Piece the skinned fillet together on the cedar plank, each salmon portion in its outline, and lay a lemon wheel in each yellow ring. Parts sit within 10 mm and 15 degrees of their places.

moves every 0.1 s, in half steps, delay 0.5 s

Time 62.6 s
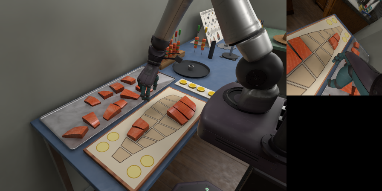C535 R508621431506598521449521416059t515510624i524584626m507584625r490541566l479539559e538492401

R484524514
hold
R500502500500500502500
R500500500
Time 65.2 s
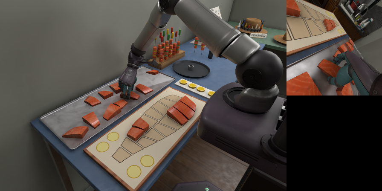C535 R484638450488599504469500405043t515518624i524575625m507576626r490541565l478539559e526522424

R502484500
R502464498
R507444491r500501500
R516432480500502500500l501500499
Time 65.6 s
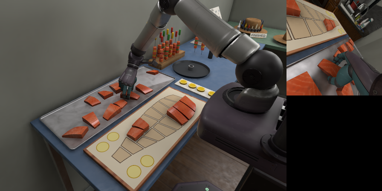C535 R484638450488599504469500405042t515519624i524575625m506575625r490541561l479540556e526522424

R537430454500508500500
R563440421500514500500
R587456393500520500500
R601476375500524500500e558406446
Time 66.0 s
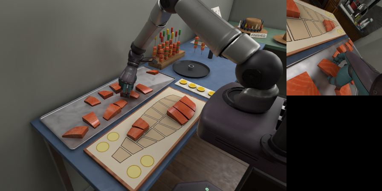C535 R484635450488599504469500405042t516519624i524575625m506575625r490541561l478540555e527521423

R606488367498524500500
R608496363498526500500
R608498363498526498500
R608500363498526498500
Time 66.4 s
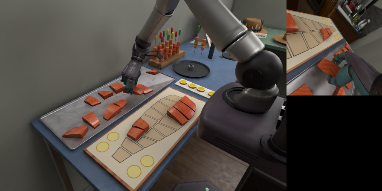C535 R491624441488599505464500407042t516519624i524575625m506575625r490541561l479540555e531509417

R603502371498522498500
R592508386500520500500
R570516413500516500500
R547522443
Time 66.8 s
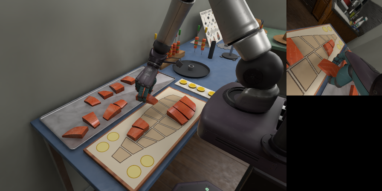C535 R508622420489599506451500413042t516519624i524575625m506575625r490541561l479540555e541494408

R528520469
R514514485498502500500
hold
hold
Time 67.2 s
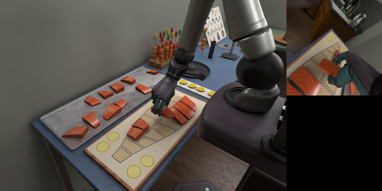C535 R524623399490599508439500420042t516519624i524575625m506575625r490541561l479540555e549486402

hold
hold
R502518500500498500500
R502536502
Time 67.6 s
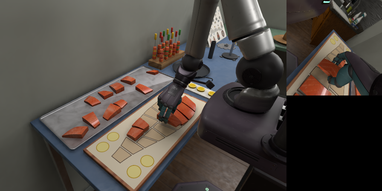C535 R528626394490599508437500422042t516519624i524575625m506575625r490541561l479540555e549487405

R502546502500498500500
R502542502
R502528500
hold
hold
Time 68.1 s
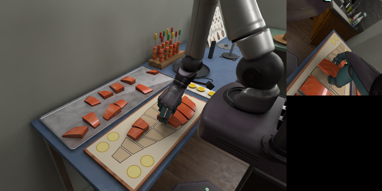C535 R528628394490599507437500422042t516519624i524575625m506575625r490541561l479540555e548488406

hold
hold
R502498500t499503500m500498499l500500501
R504496500502498498500t499499500i500502500m500502499r500500502l500500502
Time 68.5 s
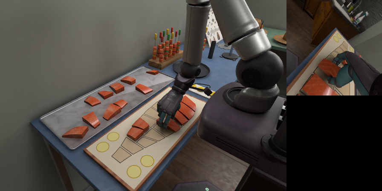C535 R528634394490599507438500422042t516519624i524575625m506575625r490541561l479540555e543495413

R502490500517494488500t499495500i500505500m500506500r500498503l500499504
R500486500533490476500t499494500i500506500m500506500r500499505l500499504
R498484500546488465500t500494500m500505500r500499503
R502484504550488464500t500497500m500502500r500500502
R506486515539492472500
R514490522l501500500
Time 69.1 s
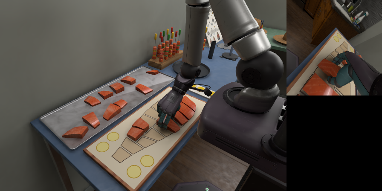C535 R528635394491599508438500422043t516518624i524576625m506576625r490541561l478540556e543495413

R514494520i500500501
hold
hold
hold
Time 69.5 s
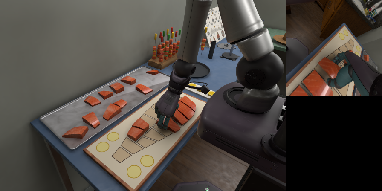C535 R529632395506596529445527421056t515512624i524582625m506582625r490540566l478539559e542488398

R502500500
hold
R500488500
R498468498
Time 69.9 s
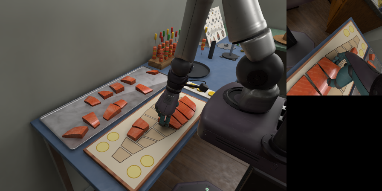C535 R530631399511592538449538423056t515512624i524582626m506582625r490540566l479539560e543486393

R493450509498500502500
R488446531496502504500
R474454567489504505500
R459470608483506506500
R448482639477508505500
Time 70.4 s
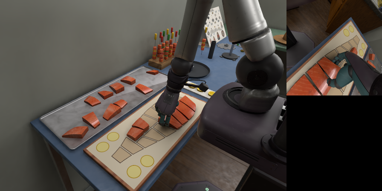C535 R530630399511592538449538423056t515512624i524582626m506582625r490540566l479539560e543485393

R444492657475508507500e454552585
R441496662475508507500e454564599
R443498665475508509500
R441500662475508509500
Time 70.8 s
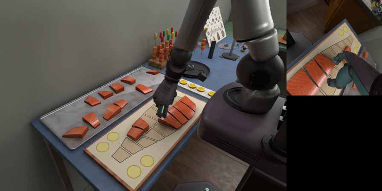C535 R527622405509593535447534422056t515512624i524582626m506582625r490540566l479539560e549481387

R442504658475508511500
R445516647477508509500
R453528626481506510500
R465536593485504506500
